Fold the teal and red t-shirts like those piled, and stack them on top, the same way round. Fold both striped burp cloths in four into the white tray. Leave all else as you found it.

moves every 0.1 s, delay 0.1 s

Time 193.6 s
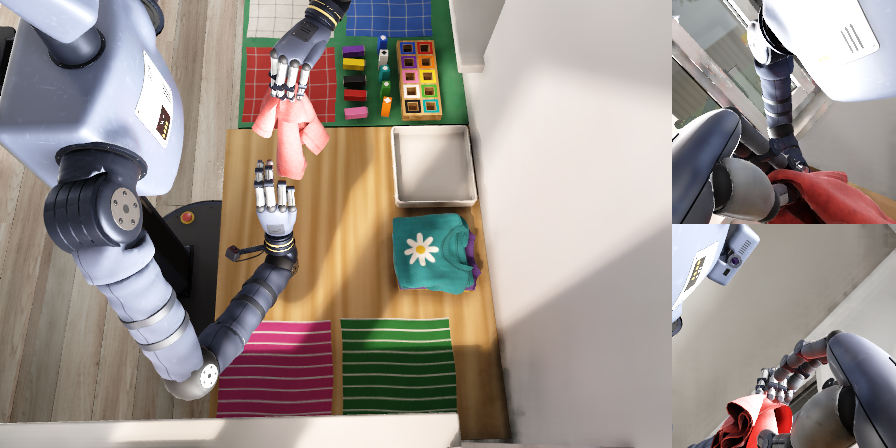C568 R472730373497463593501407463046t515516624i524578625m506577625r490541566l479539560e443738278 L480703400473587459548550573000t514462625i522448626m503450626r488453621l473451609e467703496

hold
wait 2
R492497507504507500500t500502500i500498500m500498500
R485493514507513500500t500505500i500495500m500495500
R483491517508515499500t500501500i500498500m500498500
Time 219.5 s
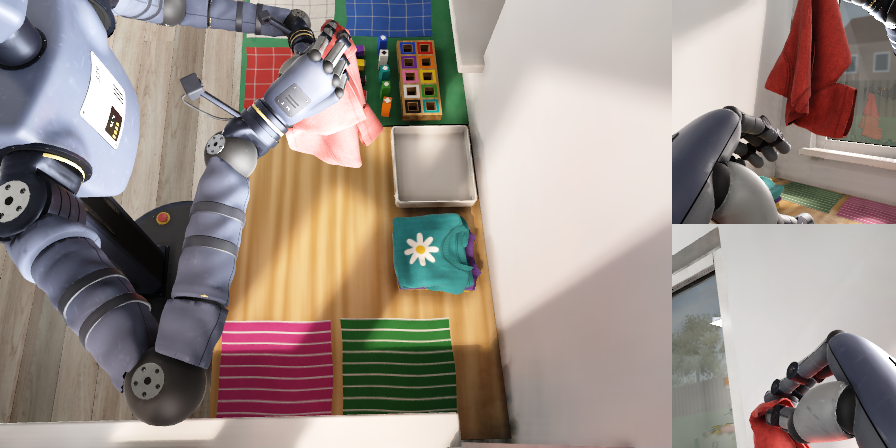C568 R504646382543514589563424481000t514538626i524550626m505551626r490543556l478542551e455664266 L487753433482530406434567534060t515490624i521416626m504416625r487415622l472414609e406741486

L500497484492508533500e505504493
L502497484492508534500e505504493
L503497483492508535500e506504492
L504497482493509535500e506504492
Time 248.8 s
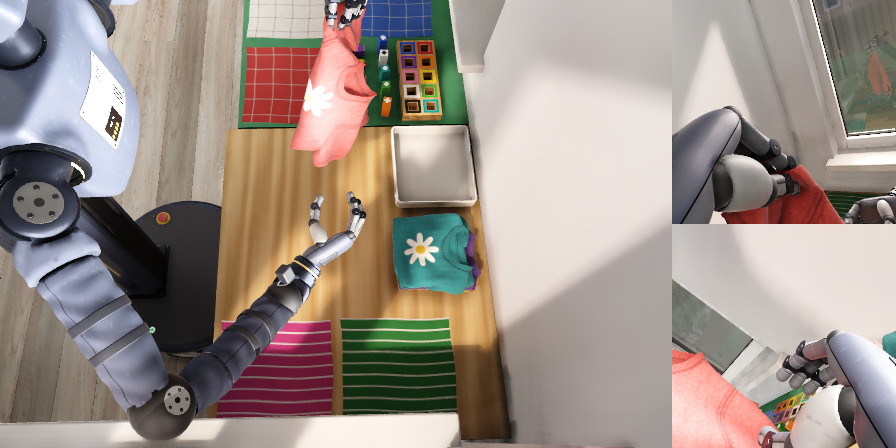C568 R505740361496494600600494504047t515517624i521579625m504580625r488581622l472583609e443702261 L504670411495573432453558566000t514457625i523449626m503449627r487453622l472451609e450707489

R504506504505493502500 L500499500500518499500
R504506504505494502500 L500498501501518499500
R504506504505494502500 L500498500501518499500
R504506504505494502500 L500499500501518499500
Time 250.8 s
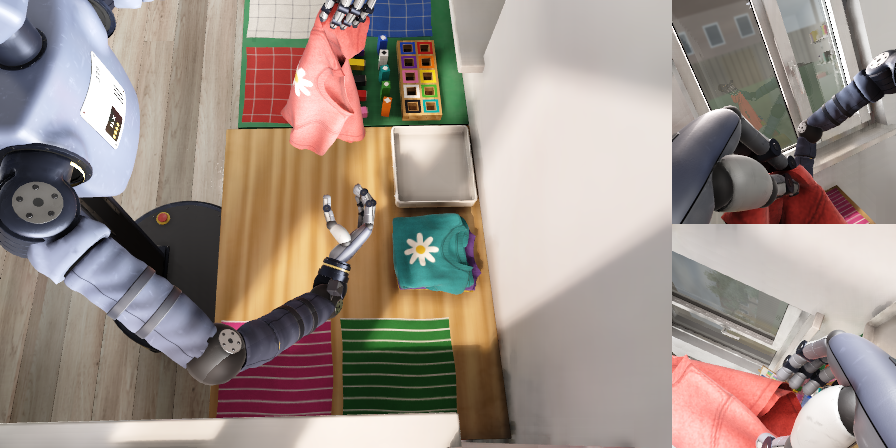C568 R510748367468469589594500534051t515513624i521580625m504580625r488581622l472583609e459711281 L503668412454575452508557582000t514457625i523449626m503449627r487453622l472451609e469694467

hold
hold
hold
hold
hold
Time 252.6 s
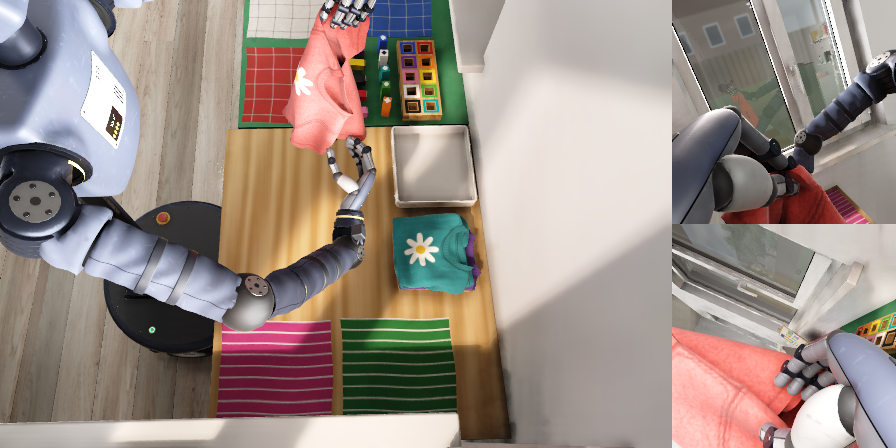C568 R508743394447469579583500556036t515521624i521573626m504573625r488574622l472576609e469711302 L503668412454575452508557582000t514457625i523449626m503449627r487453622l472451609e469694467

R486494512
R486494510
R491496506
hold
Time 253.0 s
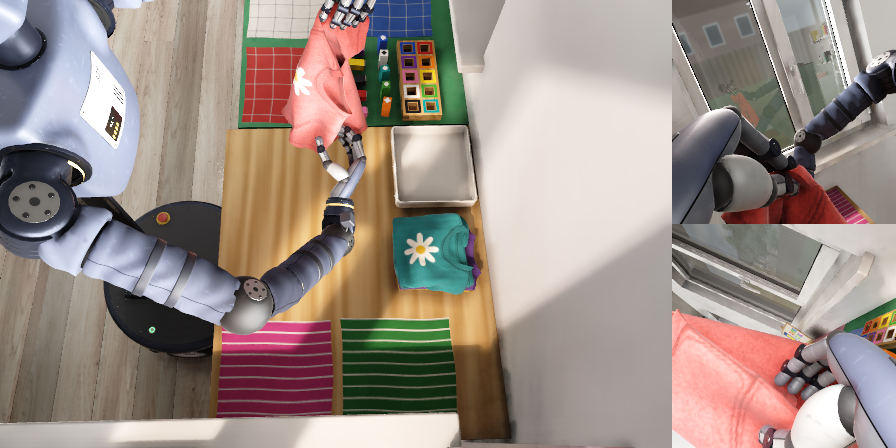C568 R503741399447469579583500556038t515520625i521573626m504573625r488574622l472576609e469710300 L503668412454575452508557582000t514457625i523449626m503449627r487453622l472451609e469694467

hold
hold
R500500500
hold
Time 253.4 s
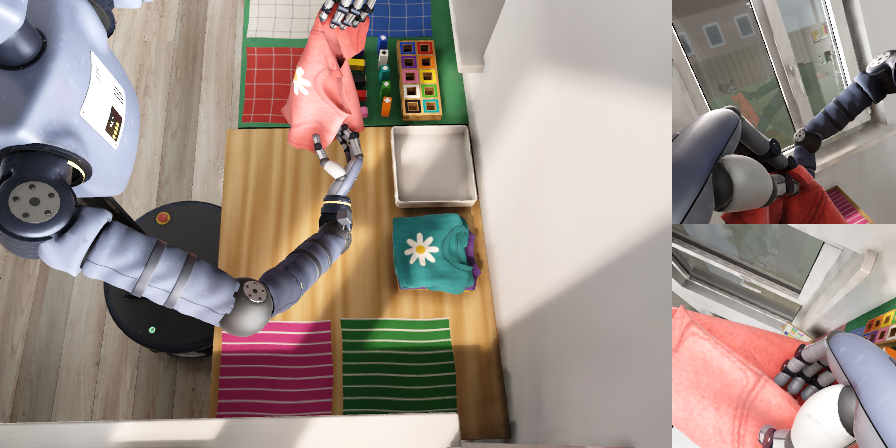C568 R502740400447469579583500555038t515520625i521573626m504573625r488574622l472576609e469710300 L503668412454575452508557582000t514457625i523449626m503449627r487453622l472451609e469694467

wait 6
Rt500502500i500497500r500499500
Rt500506500i500493500m500496501r500495500l500495500
R499500501i500493500
Rt500506500i500493500m500495500r500495500l500495500
R499499501t500505500i500493500m500494500r500495500l500495500
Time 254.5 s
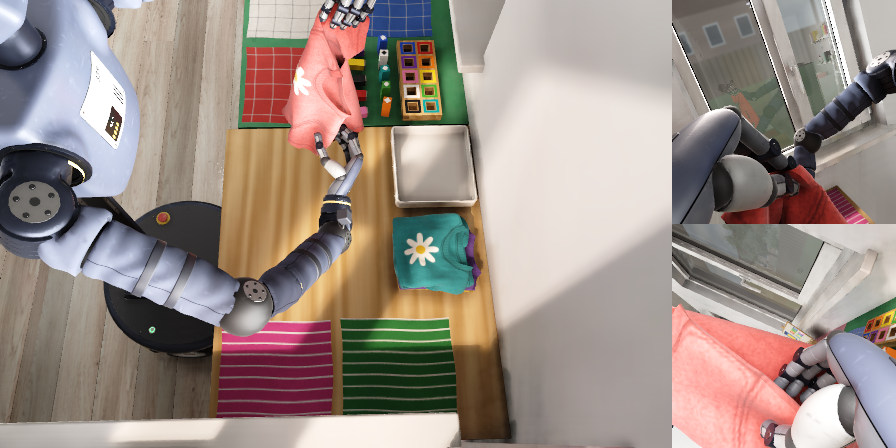C568 R502741400447469579583500556027t515526625i521567626m504570626r488569622l472571609e469710300 L503668412454575452508557582000t514457625i523449626m503449627r487453622l472451609e469694467

Rt500505500i500493500m500494500r500495500l500495500
Rt500505500i500492500m500494500r500495500l500495500
Rt500505499i500492499m500494499r500495500l500494500
R500500500t500505499i500492499m500494499r500495500l500494500
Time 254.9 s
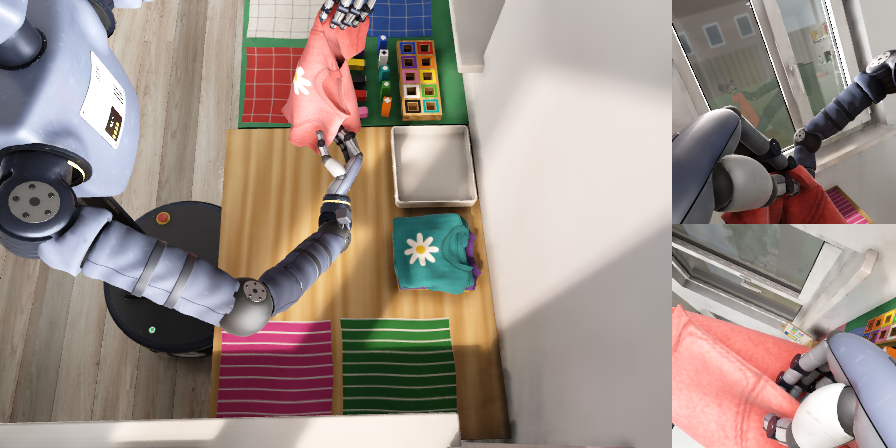C568 R502740400447469579583500556013t515532625i521557626m504563626r488563622l472565609e469710300 L503668412454575452508557582000t514457625i523449626m503449627r487453622l472451609e469694467

Rt500504500i500493499m500495500r500495500l501494500
Ri500495499m500496500r500494500l501494500
Rt500504500i500495499m500495500r500494500l500494500
Rt500506500m500495500r500494500l500494500
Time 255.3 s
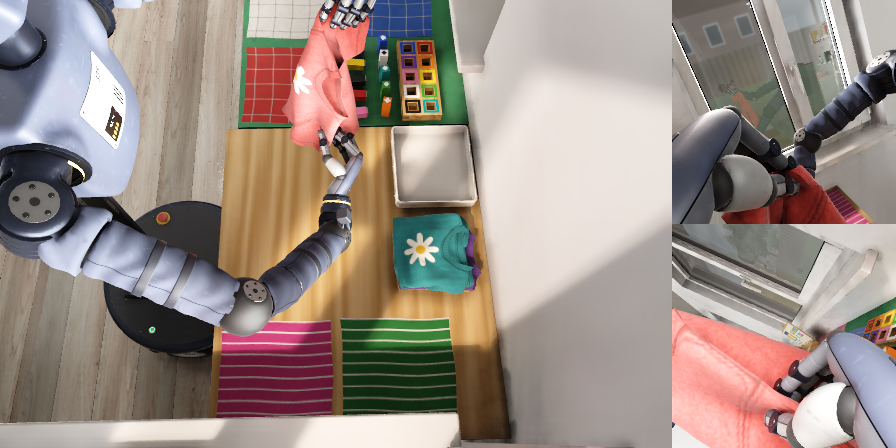C568 R502740400447469579583500555003t515535625i521551626m504556625r488556622l473557610e469710300 L503668412454575452508557582000t514457625i523449626m503449627r487453622l472451609e469694467

Rt500507500m500495500r500494500l500494500
Rt500505499m500495500r500494500l500494500
Rt500503498i500497499m500494499
Rt500512496i499494498m500497498
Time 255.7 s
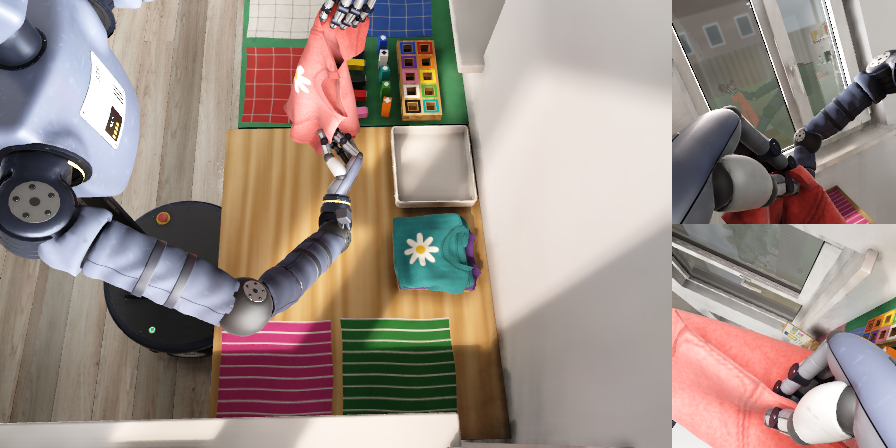C568 R502740400447469579583500556001t515535626i522551626m504552626r488548622l472550610e469710300 L503668412454575452508557582000t514457625i523449626m503449627r487453622l472451609e469694467

Rt502525491i498488495m501495496
Rt503536484i498483492m501493495
Rt504538482i498480490m501491495
hold
hold
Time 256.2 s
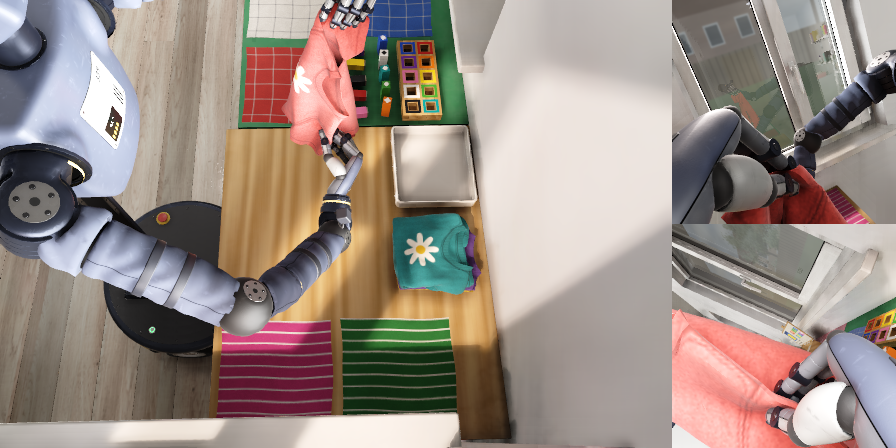C568 R502740400447469579583500555000t515538625i520552626m504551625r488547622l472548610e469710300 L503668412454575452508557582000t514457625i523449626m503449627r487453622l472451609e469694467

hold
hold
hold
hold
hold
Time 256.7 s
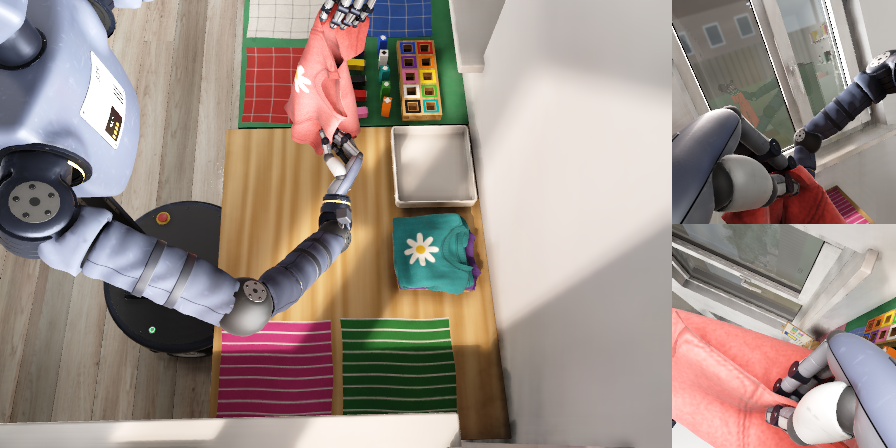C568 R502740400447469579583500555000t515538625i521552626m504551625r488547622l472548610e469710300 L503668412454575452508557582000t514457625i523449626m502448627r487453622l472451609e469694467

hold
hold
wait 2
R502496491498502498500 L503503502500492500500
R505492482496505496500 L505506504501485501500e488511520
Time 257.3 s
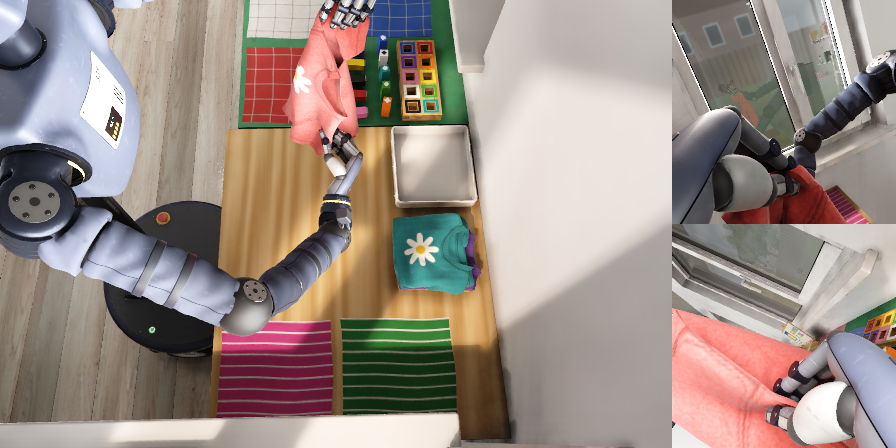C568 R502740400447469579583500555000t515538625i521552626m504551625r488547622l472548610e469710300 L503668412454575452508557582000t514457625i523449626m502448627r487453622l472451609e469694467

R506490477495506495500 L505508505502482501500e485512525
R505490478495506495500 L504508504503481501500e484513523
R505490479495506495500 L505508504502481501500e484513521
R505489479495506496500 L505508504502481501500
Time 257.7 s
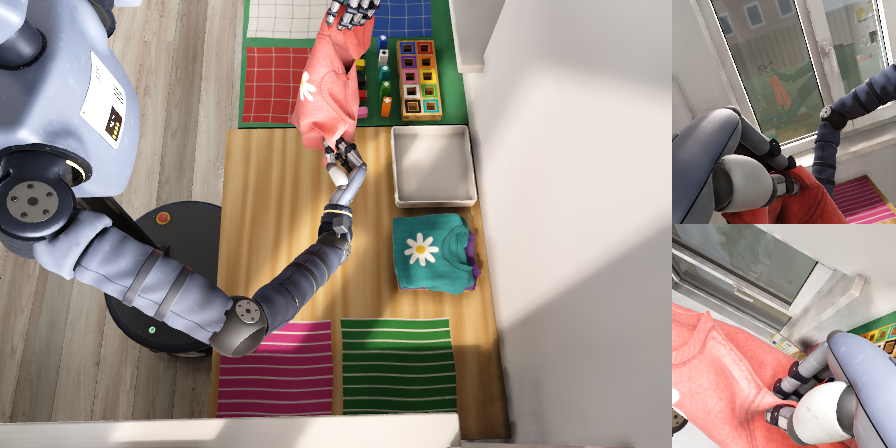C568 R504737392452478585587498549000t516538625i521552626m504551625r488547622l472548610e467705290 L505671413466576445487555583000t514457625i523449626m502448627r487453622l472451609e463699476

R505488479495506496500 L505509503502481501500
R505488479495506495500e492482478 L505509503502481500500
R504488480495506495500e491483479 L504508503502481500500
R504488480495506496500 L504509503502481501500
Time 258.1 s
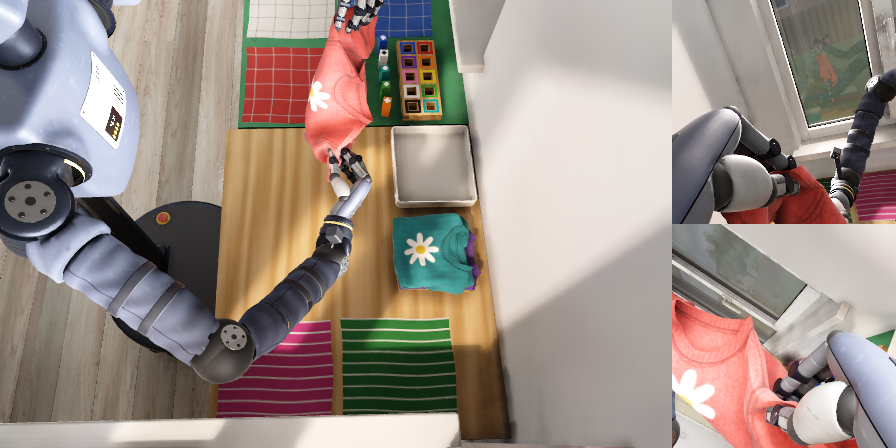C568 R507733383459488591591495540000t516538625i521553626m504551625r488547622l472548610e463698280 L508675414482577440464552577000t514457625i523449626m502448627r487453622l472451609e456703484

R504487480495506496500 L504509502501482501500
R504486480495506495500 L505510501501483502500
R504486481495506495500 L504510501501484502500
R504485481494506495500 L504510501501484502500
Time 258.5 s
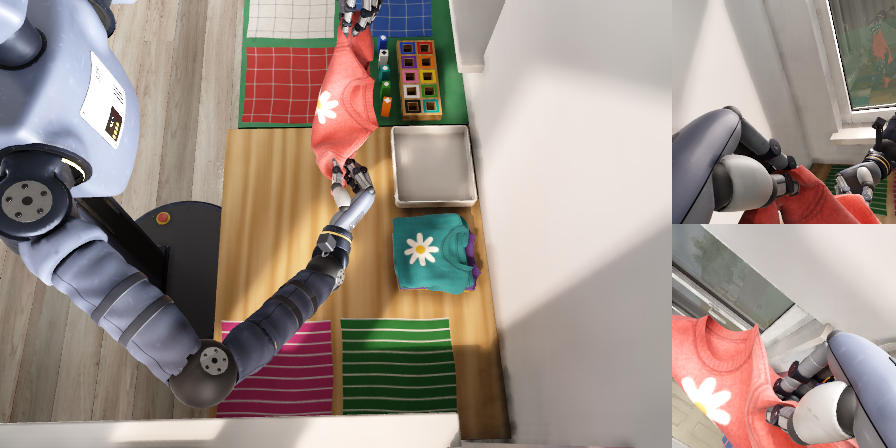C568 R509728375467497595594492532000t516538625i521553626m504551625r488547622l472548610e458693271 L511679415497579438443549566000t514457625i523449626m503449627r487453622l472451609e449706491

R503485481494506496500 L504510501502484501500
R503484482495506495500 L505510501502484501500
R503483482495507495500 L504511501501484502500
R503483482495507495500 L504511501501483502500
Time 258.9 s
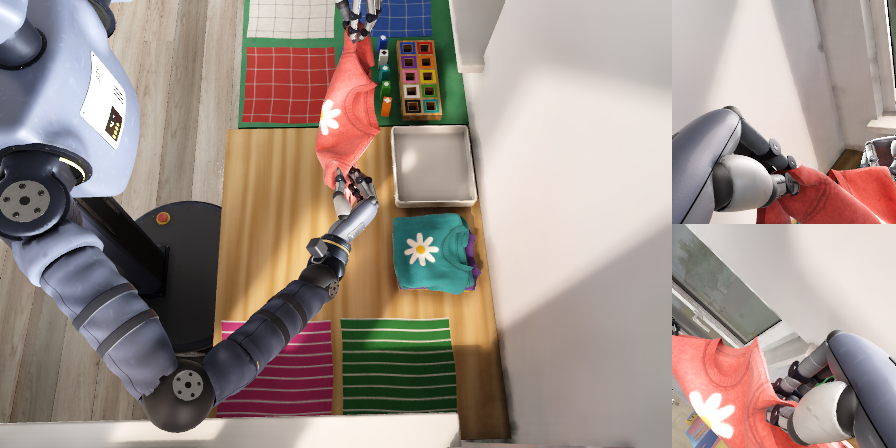C568 R511722367477507597596488524000t516539625i521553626m504551625r488547622l472548610e452688263 L514684416509580441428546551000t514457625i523449626m503449627r487453622l472451609e443707495

R502482482495506496500 L504511500501483501500
R502482482495506496500 L504512500501484501500
R502481482495506495500 L504511500501484502500
R502483484495506496500i497478490 L504510500501485502500
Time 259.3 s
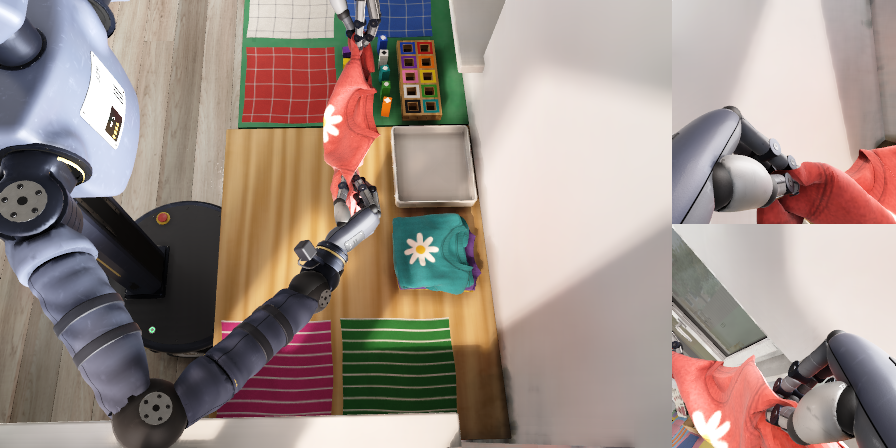C568 R513714359487516598597482516000t516539625i521553626m504551625r488547622l472548610e444683257 L516689416521581446416544533000t514457625i523448626m503449627r487453622l472451609e440708498

R502488490497504497500 L502506500501490501500
hold
Ri496478490 L500501500
hold
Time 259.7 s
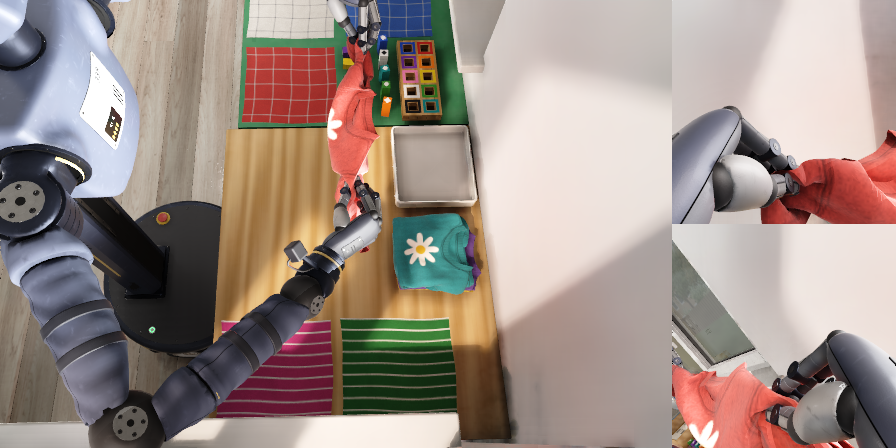C568 R514709354494521598597479511000t516539625i523553626m504552625r488547622l472548610e440681254 L517692416528582450412542520000t514457625i523448626m503449627r487453622l472451609e440709497

hold
hold
hold
R500499500
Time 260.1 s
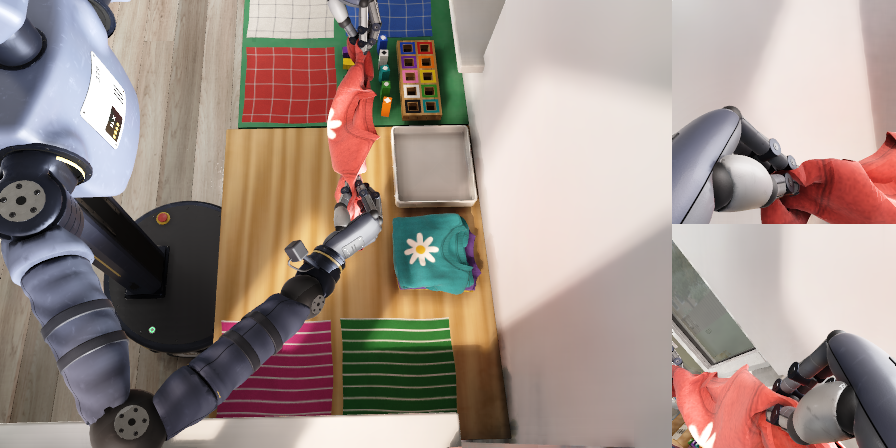C568 R514710355494521598597479511000t515539625i522553626m504552625r488547622l472548610e440681254 L517692416528582450412542520000t514457625i523448626m503449627r487453622l472451609e440709497

R503498502498501499500
R506495504496503498500
R509492505494504497500
R511490505491505496500
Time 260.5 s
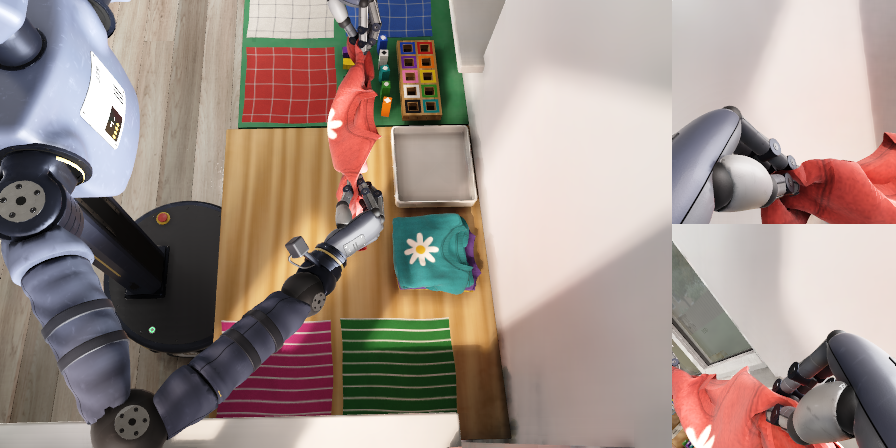C568 R516709355496524597597478510000t515539625i522553626m504552625r488547622l472548610e440681254 L517692416528582450412542520000t514457625i523448626m503449627r487453622l472451609e440709497

R513486505487506494500
R513484503485506493500
R511484501485505493500e501500501
R507486499486504494500e500507501
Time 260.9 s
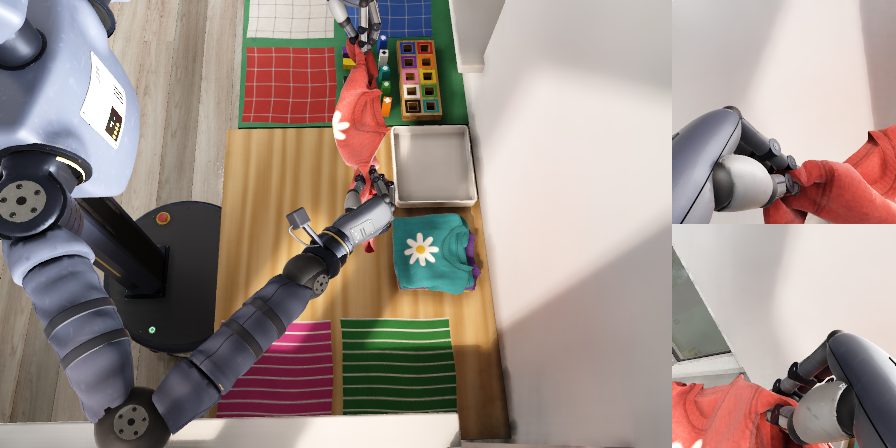C568 R521704357506540591596471506000t515539625i522553626m504552625r488547622l472548610e441681255 L517692416528582450412542520000t514457625i523448626m503449627r487453622l472451609e440709497

R504489498486503496500e499511500
R503489496487503495500e500515502
R502488494486502495500e500514502
R500488491485501495500e499514502
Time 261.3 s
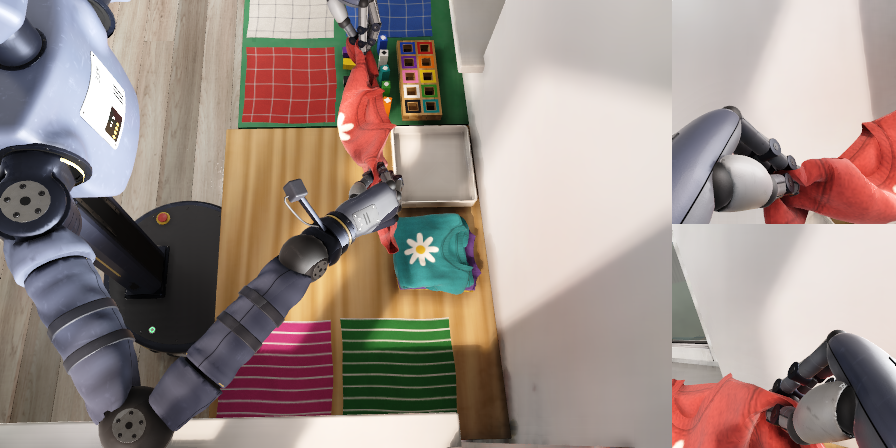C568 R524699356514557581593465508000t516539625i522553626m504552625r488547622l472548610e441685255 L517692416528582450412542520000t514457625i523448626m503449627r487453622l472451609e440709497

R498488489485500494500e499513502
R495489488485500494500e498511501
R493490487486499495500e497510500
R493491486488499496500e496511500
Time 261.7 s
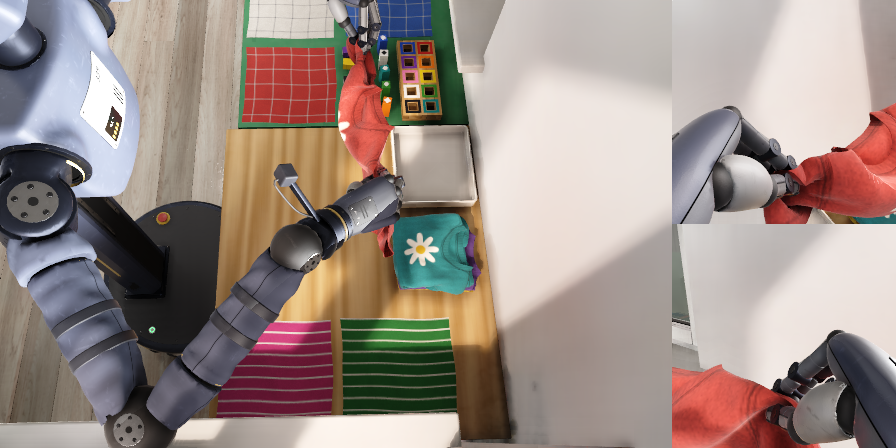C568 R524695351521572566590460516000t516539625i522553626m504551625r488547622l472548610e441690256 L517692416528582450412542520000t514457625i523448626m503449627r487453622l472451609e440709497

R493493487490498496500e496509500
R493495489491498497500e496506499
R494497491494499498500e496505499
R496498494496499499500e498503500
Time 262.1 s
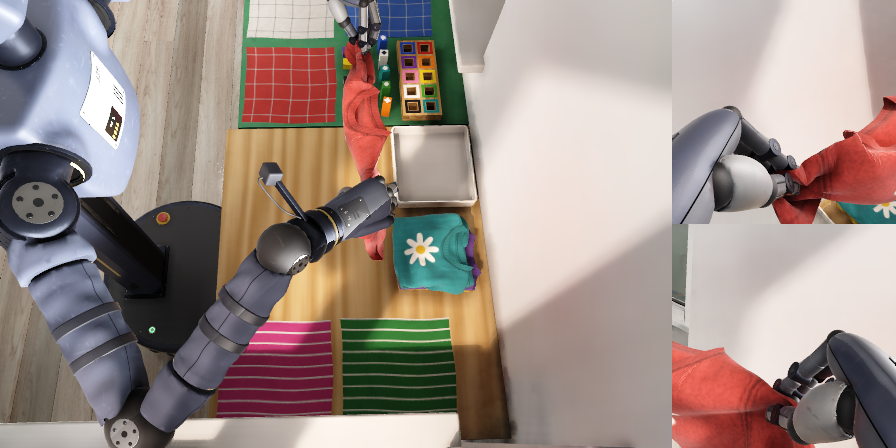C568 R521692345524581554587458524000t516539625i522553626m504551625r488547622l472548610e439694256 L517692416528582450412542520000t514457625i523448626m503449627r487453622l472451609e440709497

R498498497e499502500
hold
hold
R500500500
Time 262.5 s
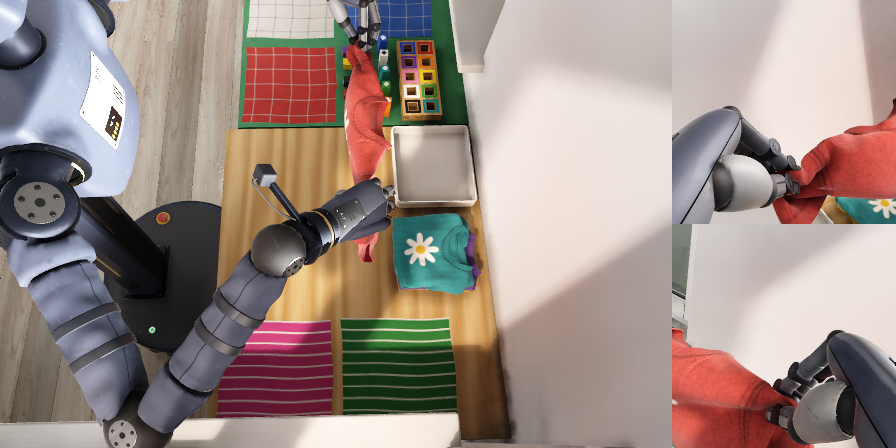C568 R520692343524582552587458527000t516539625i522553626m504551625r488547622l472548610e438695256 L517692416528582450412542520000t514457625i523448626m503449627r487453622l472451609e440709497

hold
hold
hold
hold
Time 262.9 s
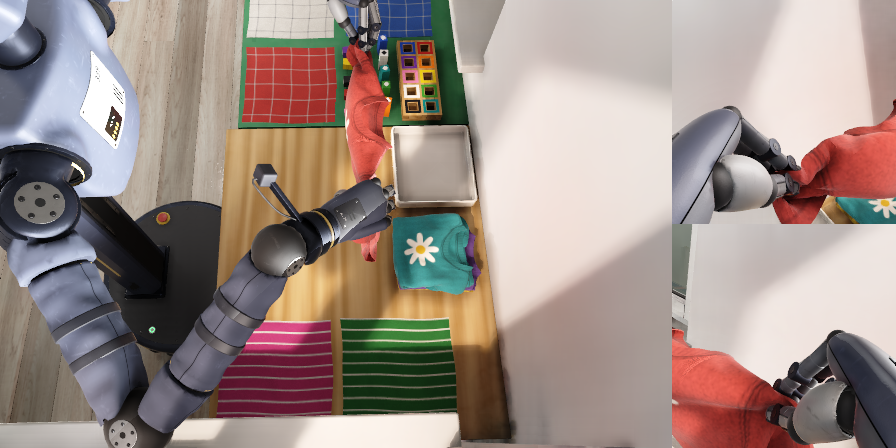C568 R520692343524582552587458527000t516539625i522553626m504551625r488547622l472548610e438695256 L517692416528582450412542520000t514457625i523448626m503449627r487453622l472451609e440709497

hold
hold
hold
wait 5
R510505499 L510505501
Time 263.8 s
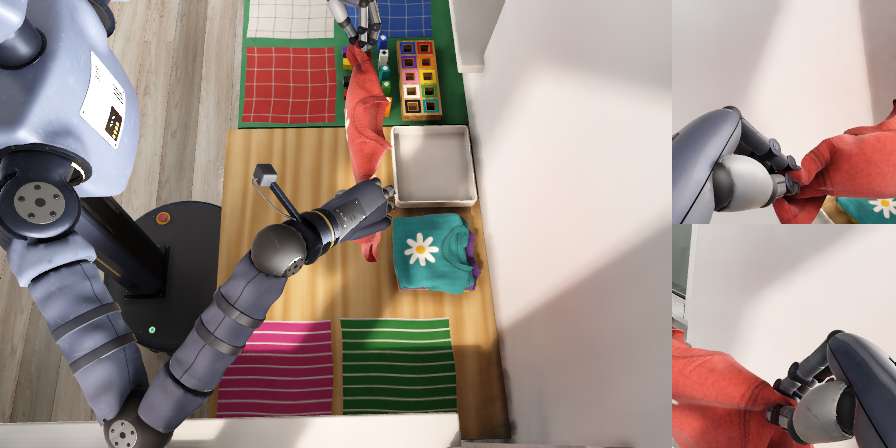C568 R520692343524582552587458527000t516539625i522553626m504551625r488547622l472548610e438695256 L517692416528582450412542520000t514457625i523448626m503449627r487453622l472451609e440709497

R520511498 L520511502
R523515497 L524515503
R522516497 L522516503
R518516498 L518515503
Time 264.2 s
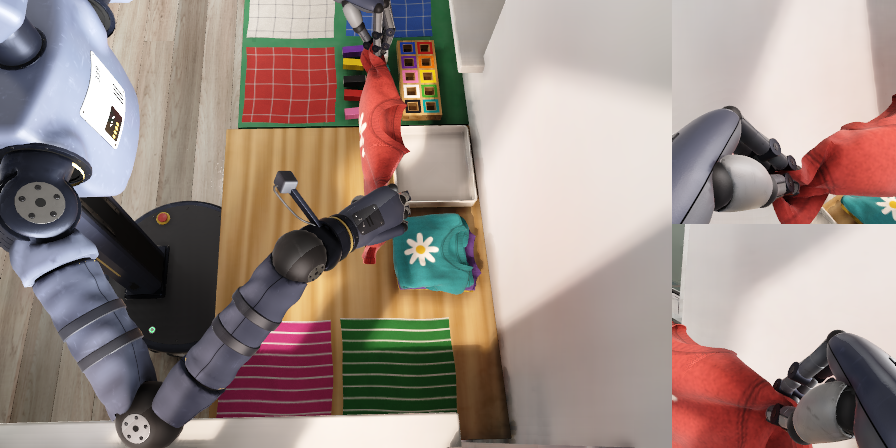C568 R527697342524582552587458527000t516539625i522553626m504551625r488547622l472548610e441697258 L525697417527582450412542521000t514457625i523448626m503449627r487453622l472451609e441710495

R514515498 L514515503
R512516498 L512517502
R510518499 L510518501
R508520499500500499500 L508520501500500499500
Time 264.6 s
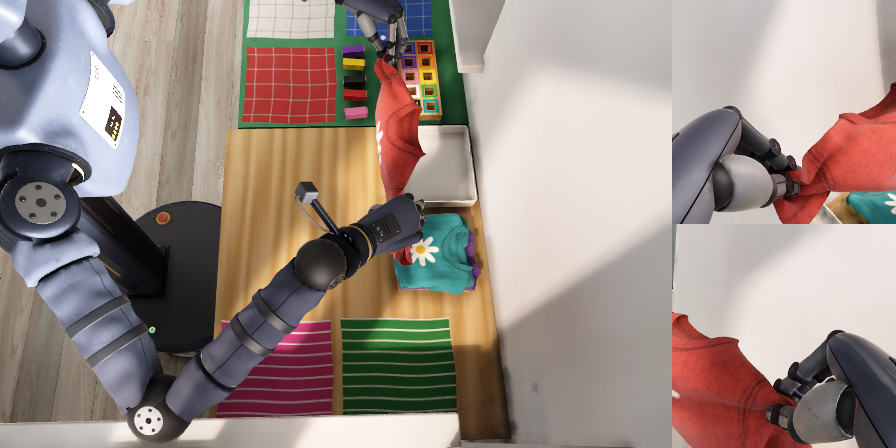C568 R534704342524582552587458527000t516539625i522553626m504551625r488547622l472548610e443700261 L531704418527582450412542521000t514457625i523448626m503449627r487453622l472451609e442713493

R506521499500500498500 L507522501500500498500
R504522500500500497500 L504522501500499497500
R502521500501501497500 L501521501499499497500
R497518499 L497518501
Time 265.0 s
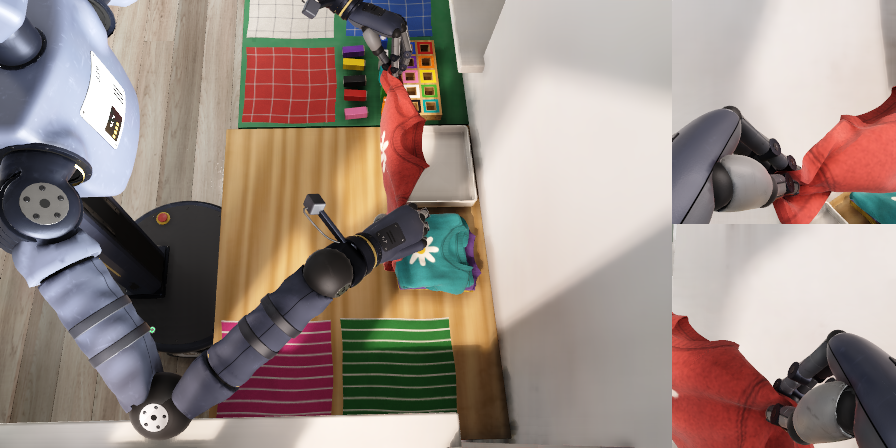C568 R536713342526581552586456527000t516539625i522553626m504551625r488547622l472548610e443704262 L534713418530581450413545520000t514457625i523448626m503449627r487453622l472451609e440717492

R491514499500500499500 L492514501500500499500
R485511499500500499500 L485511500500500499500
R480510499 L480511500500500499500
R477511499500500499500 L477511500
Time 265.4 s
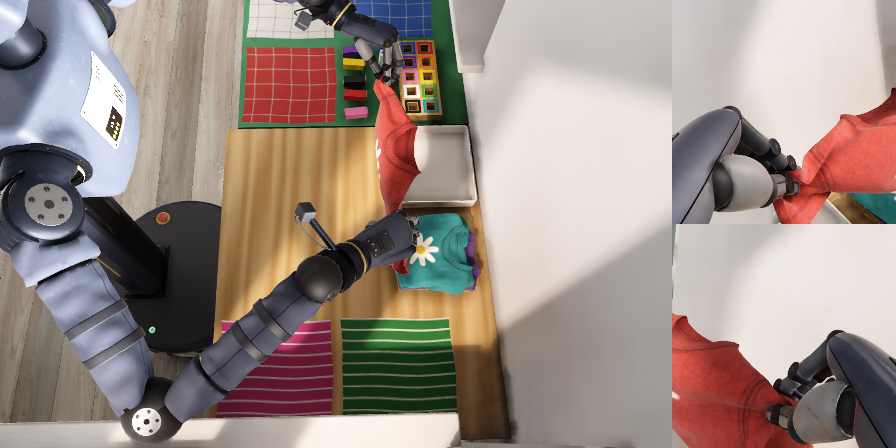C568 R532719342528580553585454526000t516539625i522553626m504551625r488547622l472548610e439707260 L530719418531580449414546520000t514457625i523448626m503449627r487453622l472451609e435721493

R476513499 L477512500
R477516499 L477516501
R477518499 L477519500500500500500
R475522499 L476522500
